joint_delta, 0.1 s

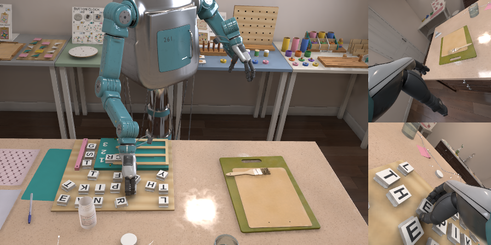R joints 6 19 12 77 0 -53 29, 431 -481 26, 0 0 -100, 78 -63 0, 34, tips 15 22 124, 21 71 125, 4 72 125. L joints 24 31 -31 141 20 -111 46, 368 180 290, 0 0 -100, -100 0 0, 96, tips 15 12 123, 21 -106 124, 4 -106 125. Torso joints 552. Base. Camera 1261 -1027 960, -60 59 -54, 67 74 5

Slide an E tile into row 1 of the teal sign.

R495504504535507469497483t502521494i499486496m500493498 B500500500
